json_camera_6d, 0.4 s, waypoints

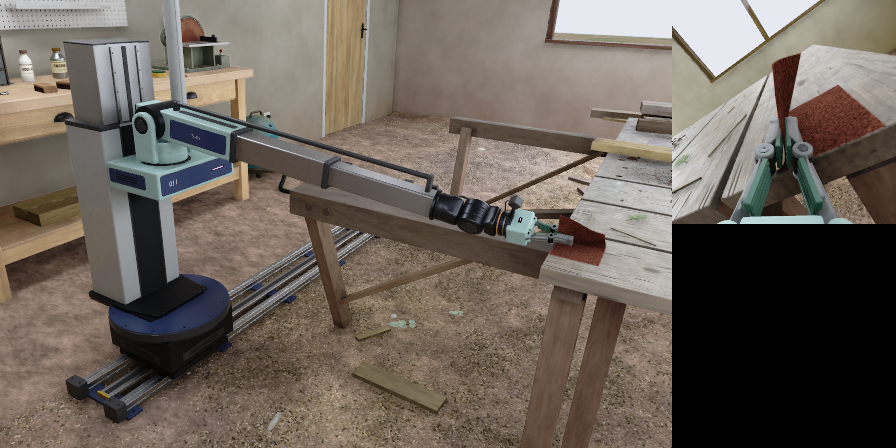R 544 32 1266, 85 22 -48, -47 73 -49, 1. Base. Camera 1301, 3 -92 -38
{"arm": {"position": [0.544, 0.032, 1.266], "rotation": [-0.241, -0.643, -0.727, -0.471, 0.732, -0.492], "gripper": 0.001}, "base": [0.000, 0.000, 0.000]}

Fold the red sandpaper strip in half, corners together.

{"arm": {"position": [0.542, 0.028, 1.268], "rotation": [-0.162, -0.753, -0.638, -0.504, 0.619, -0.603], "gripper": 0.000}, "base": [0.000, 0.000, 0.000]}
